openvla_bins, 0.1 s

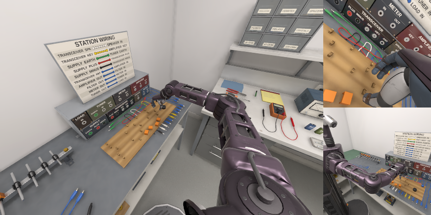R -29 -2 699, 0 74 68, -80 -40 44, 36, tips 13 15 105, 20 63 105, 5 63 105, -8 34 55, -18 33 50. Base. Head -28 42. Camera 1453, 0 -74 -67

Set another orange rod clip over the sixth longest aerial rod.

129 133 131 128 119 120 112 128 128 128 128 128 128 128 128 128 128 128 128 128 128 128 128 128 128 128 128
